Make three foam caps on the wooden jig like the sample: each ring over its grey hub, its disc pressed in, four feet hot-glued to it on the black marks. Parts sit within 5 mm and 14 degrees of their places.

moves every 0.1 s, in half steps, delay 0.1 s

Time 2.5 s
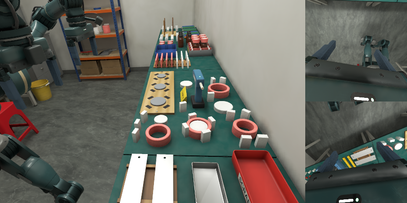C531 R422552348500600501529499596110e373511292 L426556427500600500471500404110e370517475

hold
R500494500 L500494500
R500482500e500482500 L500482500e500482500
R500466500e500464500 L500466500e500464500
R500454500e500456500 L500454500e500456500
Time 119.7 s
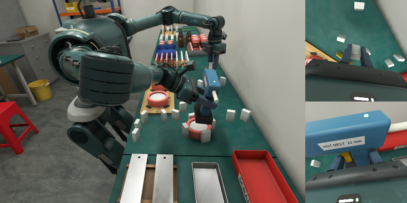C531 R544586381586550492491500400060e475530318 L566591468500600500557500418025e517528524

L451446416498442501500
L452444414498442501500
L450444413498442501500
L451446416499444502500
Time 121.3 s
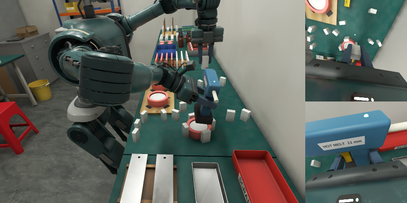C531 R544586381586550492491500400060e475530318 L544567420500600500600500491025e517513489

L498502479
L500500494
hold
hold
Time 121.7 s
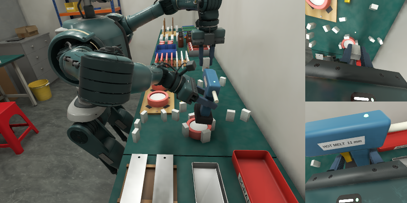C531 R544586381586550492491500400060e475530318 L544567416500600500600500490025e517514487

R500498500501500498490
hold
hold
hold
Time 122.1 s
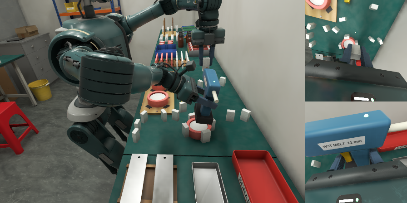C531 R544586381586550492491500400060e475531318 L544567416500600500600500490025e517514487

hold
R498498501500500500490
R498498501500500500490
R498498499500500500490
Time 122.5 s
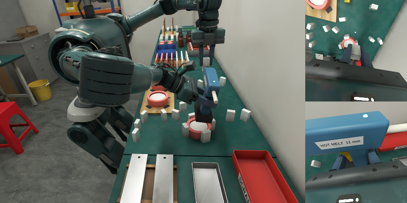C531 R544586381586550492491500400052e475531318 L544567416500600500600500490025e517514487

R500498500500500500490
R500498500500500500490
R499498502500500500508
hold
hold
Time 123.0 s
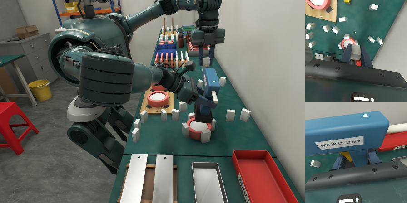C531 R544586381586550492491500400053e475531318 L544567416500600500600500490025e517514487

R500498500500500500508
hold
R498498499502500501508
hold
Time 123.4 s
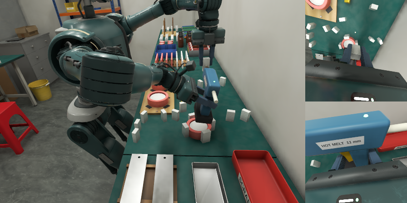C531 R544586381586550492491500400056e475531318 L544567416500600500600500490025e517514487

R500496500500500500508
hold
R499498502500500500508
hold
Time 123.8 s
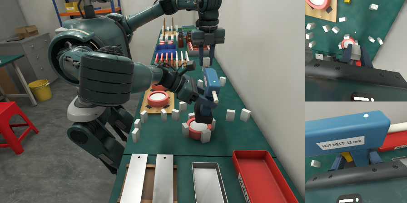C531 R544586381586550492491500400058e475531318 L544567416500600500600500490025e517514487

R498498499500500500508
hold
hold
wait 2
L498502529500502500500
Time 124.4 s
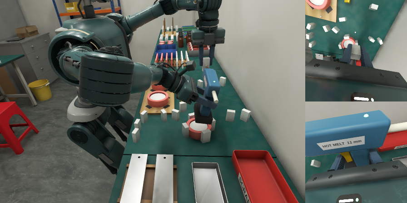C531 R544586381586550492491500400058e475531318 L544567416500600500600500490025e517514487

L496510559500506500500
L479530575500518500500
L456552577500530500500
L442564573500538500500
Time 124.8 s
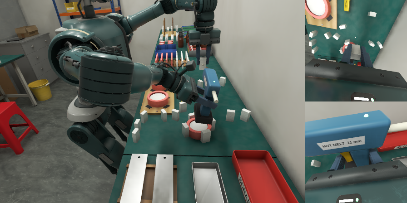C531 R544586381586550492491500400058e475531318 L540572429500600500598500480025e518515504

L438568572502542501500
L436568571502540501500e492524573
L436568571500540500500e488526573
L437570570500542500500e485530567
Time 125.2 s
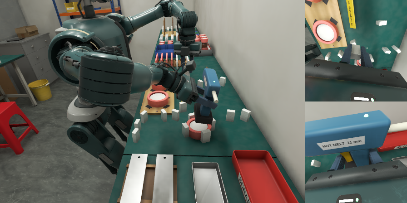C531 R544586380586550492491500400058e475531318 L526587445500600500587500451025e516521521

L437570568502542501500
L443572563502538501500
L452574553500530500500
L467578534500520500500
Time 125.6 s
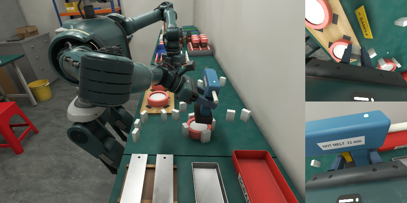C531 R544586381586550492491500400058e475531318 L513603459500600500569500427025e513530534

L485574517502510501500
L496558507e507528490
L499540502e506514493
L500530500
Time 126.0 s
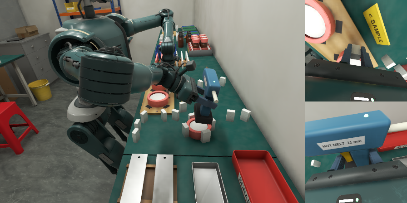C531 R544586380586550492491500400058e475531318 L510618463500600500563500423025e514536533

L500524500
L500514500
hold
hold
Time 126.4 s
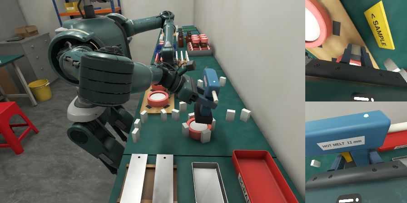C531 R544586381586550492491500400058e475531318 L510622463500600500563500423025e514538533

hold
L500500500
L499498498
L491498493
L484498489
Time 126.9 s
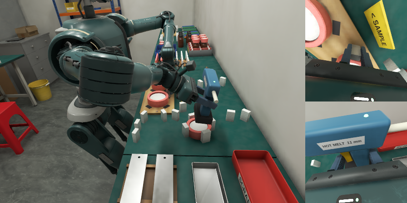C531 R544586381586550492491500400058e475531318 L509622462500600500563500423025e515538532

L486500490
L492500492
hold
hold
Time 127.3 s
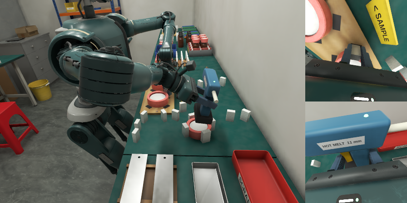C531 R544586381586550492491500400058e475531318 L507622461500600500563500423025e516538530

hold
hold
hold
L498500499500500500521
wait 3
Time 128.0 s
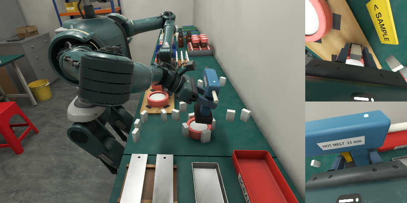C531 R544586380586550492491500400058e475531318 L507622461500600500563500423046e516538530

hold
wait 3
L500468500
L504436501
L524426509501502498500
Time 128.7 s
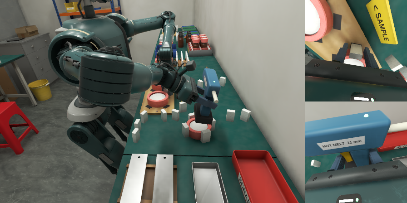C531 R544586381586550492491500400058e475531318 L507617461500600500563500423046e515535532

L553430519502502494500
L585458530503502488500e480470526
L610486539504504485503
L619500542505504483500
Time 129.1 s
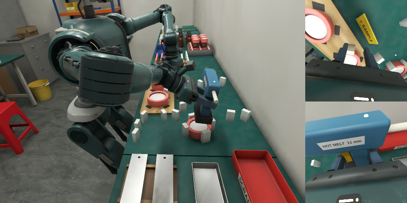C531 R544586381586550492491500400058e475531318 L522605466506600502562497422046e511529537

L619500542505502483500
L619500542505502483500
L619500542505504483500e503504497
L619502542505504483500e504500495
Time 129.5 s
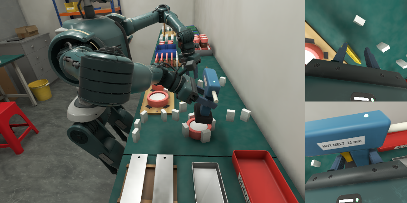C531 R544586381586550492491500400058e475531318 L548605475518598505560493420049e510530539

L618500539503504482500
L618500539503504482500
L612500538504502485500
L589500529504502487500
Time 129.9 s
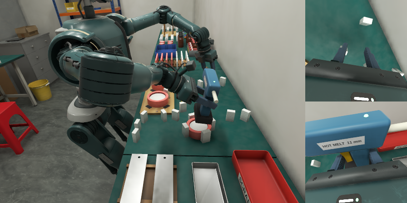C531 R544586381586550492491500400058e475531318 L574605484530595507556488418049e512532535

L563500520503502490500
L533500509500502494500
L510500503
L500500500501500498500
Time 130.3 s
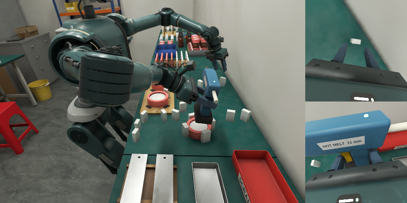C531 R544586381586550492491500400058e475531318 L586605488535593507554486417049e514534534

hold
hold
L510526503500496500500
L521554506500494500500
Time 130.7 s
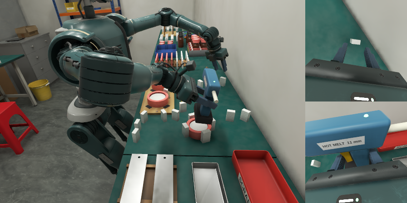C531 R544586381586550492491500400058e475531318 L586606488536593508555486417049e514535533

L525570507500496500500
L525568507
L521556506
L515540504
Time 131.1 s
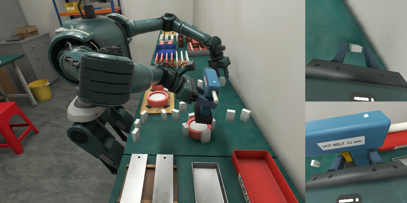C531 R544586381586550492491500400058e475531318 L592621489535593509557486419049e517543527

L507520504
L502506501
L500500500500498500500
hold
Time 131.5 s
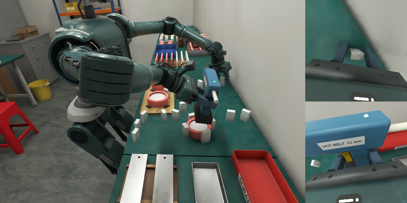C531 R544586381586550492491500400058e475531318 L593625489535593509557486419049e517545526

L500498500500500500496
hold
L500498500500500500496
hold
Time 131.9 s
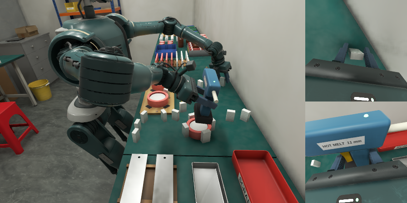C531 R544586381586550492491500400058e475531318 L593625489535593509557486419041e517545526

L500500500500500500496
hold
L500500500500500500496
hold
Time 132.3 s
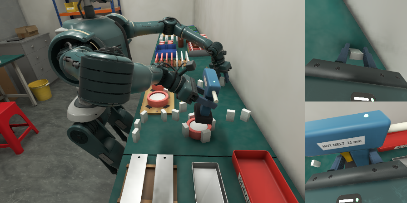C531 R544586381586550492491500400058e475531318 L593625489535593509557486419034e518545526

L500500500500500500496
hold
L498500499500500500496
hold
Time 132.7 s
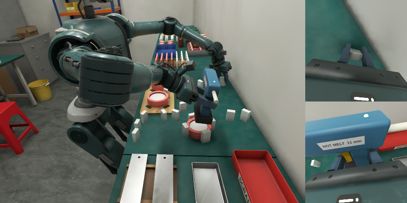C531 R544586381586550492491500400058e475531318 L593625489535593509557486419030e518545526

L499500502500500500496
hold
L500500500500500500496
L500494500
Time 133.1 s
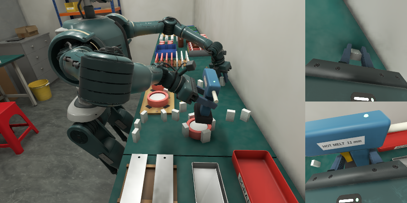C531 R544586381586550492491500400058e475531318 L593625490535593509557486419026e517545526

L500470500e496478507
L498438499e495460511
L491410489500496500500
L481398478499490502500
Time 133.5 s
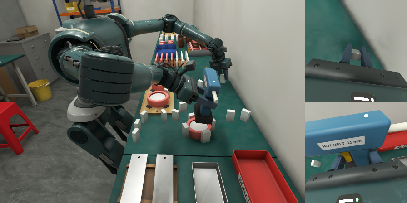C531 R544586381586550492491500400058e475530318 L593615489535593509558486419024e517538528

L461412454498482506500
L443434430497472510500
L434444417499468510500
L429448412499466512500
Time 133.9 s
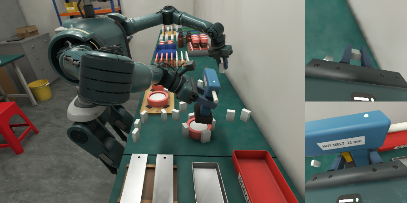C531 R544586381586550492491500400058e475530318 L583597477529595514571488430024e518528523

L429450412497466512500
L431450412495466509500e506466441
L431450412495466509500
L429448412495466511500
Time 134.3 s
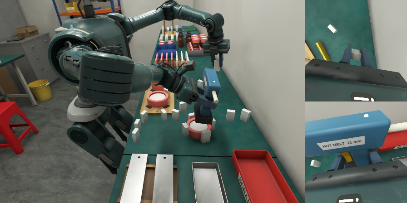C531 R544586381586551492491500400058e475531318 L568585458519597518587492451024e519521510

L431448412495464511500
L431450412493466509500
L435454415493468509500
L443458422494472507500
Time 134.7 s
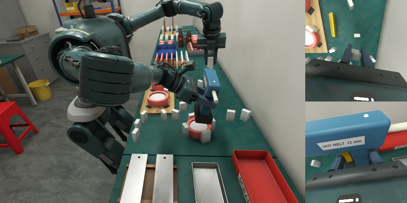C531 R544586381586550492491500400058e475531318 L553574438507598518597497476024e518516496

L457468425495480505500
L469480431497486503500
L483492441
L493498457
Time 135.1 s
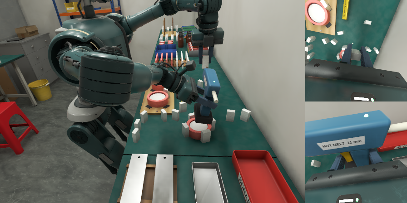C531 R544586381586550492491500400058e475531318 L544568422502599516600500490024e517515483

L496500476
hold
hold
hold
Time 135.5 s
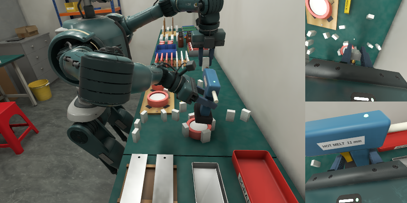C531 R544586381586550492491500400058e475531318 L543568418502599516600500490024e516515480

hold
hold
R500498500501500498490
hold
R498498499500500500500
